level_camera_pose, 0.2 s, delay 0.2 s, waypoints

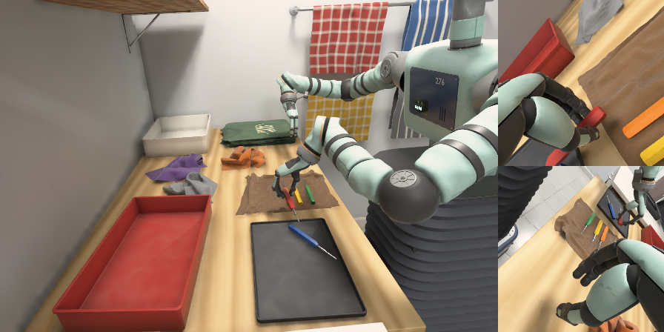R 156 373 1088, 0 100 0, -2 0 -100, 34, tips 13 16 104, 18 62 105, 3 62 105. L 86 418 698, 0 100 0, 100 0 9, 11, tips 13 -29 104, 17 -52 105, 4 -52 105. Base. Camera 1258, -2 43 90, 100 5 0
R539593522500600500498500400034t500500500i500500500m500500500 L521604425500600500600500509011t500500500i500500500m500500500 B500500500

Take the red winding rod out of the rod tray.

Ri500499500 L524604442500600500600500510000t502482493i500512496m500507497
